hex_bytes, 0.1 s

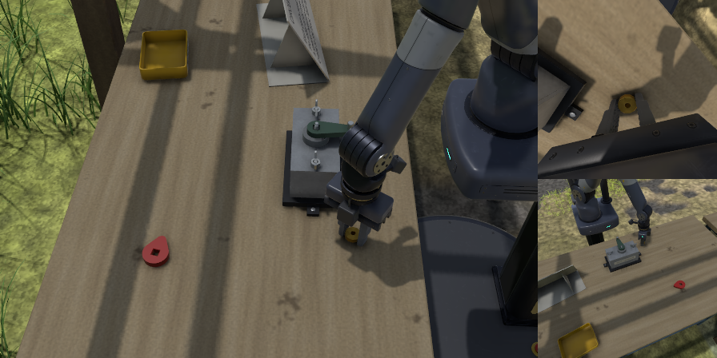R 146 945 698, -1 100 0, 80 1 -59, 29. Base. Camera 958, -1 75 66, 100 1 0

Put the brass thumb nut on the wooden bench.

8068027EF80080080099C800800800
